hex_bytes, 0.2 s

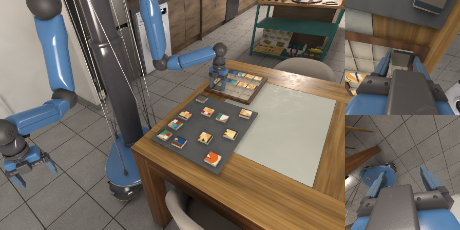R -522 597 421, 0 100 0, -87 0 -49, 94. L 211 663 1031, 0 100 0, -80 0 60, 63. Base. Camera 1452, -5 64 77, 100 8 0

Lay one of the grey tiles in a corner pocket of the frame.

8008008008008008000007FD7FC7FC80080080046A800800800
